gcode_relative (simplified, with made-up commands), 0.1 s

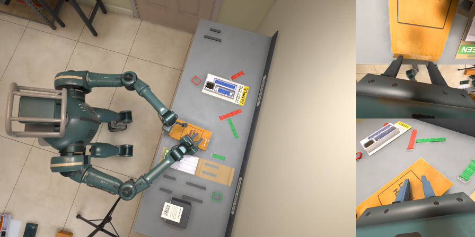R 715 -112 56, 65 44 -62, 56 -83 0, 31. L 553 -30 51, -1 -4 -100, -53 -85 4, 66. Base. Camera 585 -208 1243, 1 18 -98, 100 -7 0

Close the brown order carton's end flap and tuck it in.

T2 G91 G1 X-0.2 Y-1.0 Z-0.1 A1.2 B-1.0 C-0.5 S65.8
